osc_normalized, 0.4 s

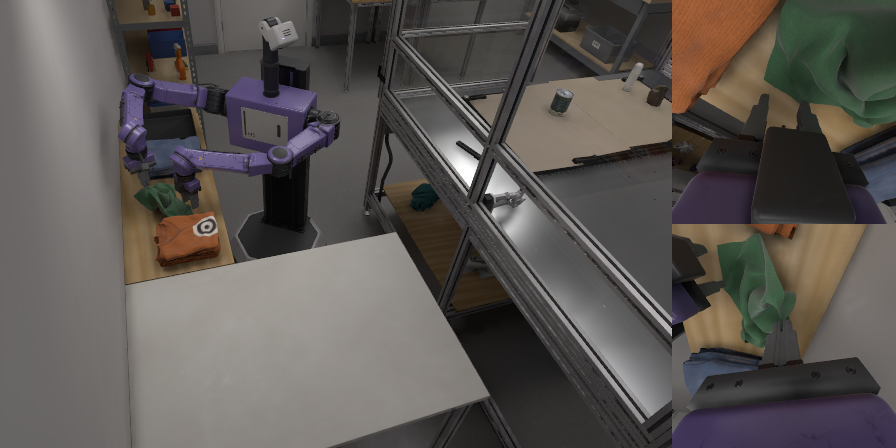R 537 -301 156, 0 0 -100, 86 -51 0, 2. L 480 -165 56, -1 -2 -100, -39 -92 2, 42. Base. Camera 1665 659 1329, -70 -15 -70, -28 96 7

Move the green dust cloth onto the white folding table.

[0.000, 0.000, 0.000, 0.000, 0.000, 0.000, 1.00, 0.083, 0.025, -0.094, -0.012, 0.008, -0.224, 0.11, 0.000, 0.000, 0.000]
